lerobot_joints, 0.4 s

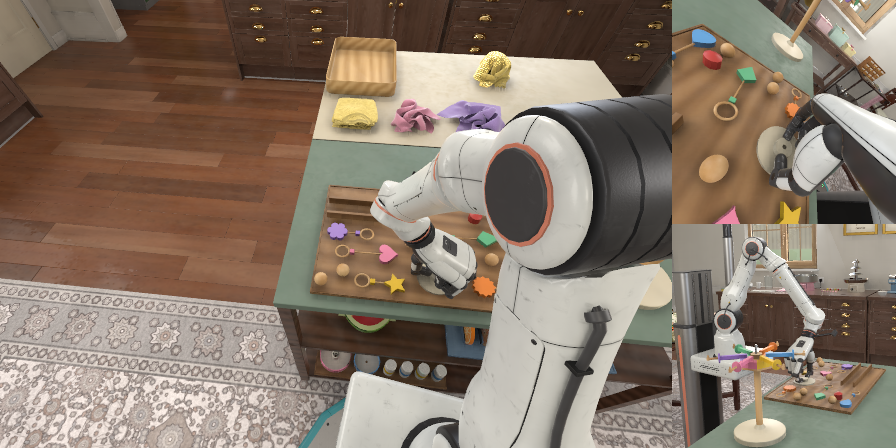R joints -23 18 128 -59 69 124, 457 29 791, 0 0 -100, -1 -100 0, 15, tips 24 38 154, 26 88 156, 9 62 97, -14 58 87, -30 57 78. Torso joints 449. Base. Camera 14 176 1513, 60 15 -79, 25 -97 0
{"j1.pos": -23.4, "j2.pos": 17.9, "j3.pos": 127.8, "j4.pos": -59.1, "j5.pos": 68.8, "j6.pos": 124.3, "grip.pos": 11, "thumb_x.pos": 24.3, "thumb_y.pos": 38.4, "thumb_z.pos": 154.3, "index_x.pos": 25.7, "index_y.pos": 87.9, "index_z.pos": 155.6, "middle_x.pos": 8.9, "middle_y.pos": 61.7, "middle_z.pos": 97.2, "ring_x.pos": -14.0, "ring_y.pos": 57.7, "ring_z.pos": 86.6, "little_x.pos": -29.9, "little_y.pos": 57.3, "little_z.pos": 78.2, "t1.pos": 448.8, "forward.pos": 0.0, "left.pos": 0.0, "turn_left.pos": 0.0}

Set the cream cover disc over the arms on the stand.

{"j1.pos": -23.3, "j2.pos": 17.2, "j3.pos": 127.9, "j4.pos": -58.7, "j5.pos": 69.1, "j6.pos": 123.5, "grip.pos": 0, "thumb_x.pos": 25.7, "thumb_y.pos": 53.4, "thumb_z.pos": 148.7, "index_x.pos": 28.0, "index_y.pos": 73.9, "index_z.pos": 150.3, "middle_x.pos": 8.9, "middle_y.pos": 62.2, "middle_z.pos": 90.5, "ring_x.pos": -13.9, "ring_y.pos": 59.0, "ring_z.pos": 81.4, "little_x.pos": -30.3, "little_y.pos": 59.1, "little_z.pos": 73.2, "t1.pos": 448.8, "forward.pos": -0.1, "left.pos": 0.1, "turn_left.pos": 0.0}
